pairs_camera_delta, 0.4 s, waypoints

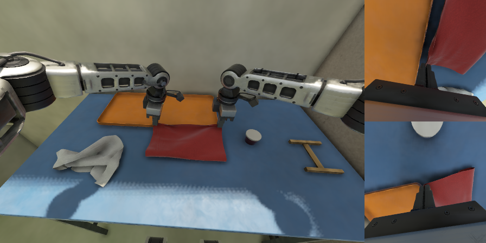R 155 9 564, 0 69 72, -6 72 -69, 2. L -112 1 574, -17 67 72, -6 72 -69, 2. Base. Camera 466, 0 -70 -71

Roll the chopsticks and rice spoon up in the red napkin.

R: position x=+1 y=-2 z=+23 rotation rx=+0.2 ry=+0.0 rz=+0.0 grip=-2 | L: position x=+1 y=-1 z=+23 rotation rx=+0.2 ry=+0.0 rz=+0.1 grip=-2 | base forward=+0 left=+0 turn_left=+0.0
